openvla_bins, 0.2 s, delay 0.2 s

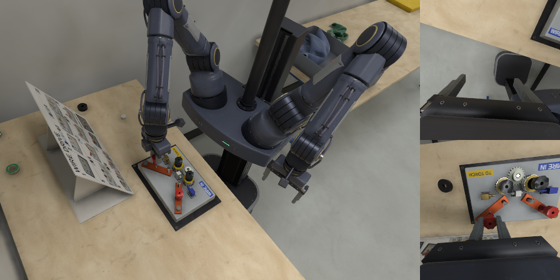R -190 61 999, -14 62 77, 60 68 -43, 27. L 234 160 953, -14 63 77, -75 -58 33, 110. Base. Camera 1791, 15 -63 -77

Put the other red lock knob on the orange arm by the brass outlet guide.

128 128 128 128 128 128 35 128 128 128 128 128 128 255 128 128 128
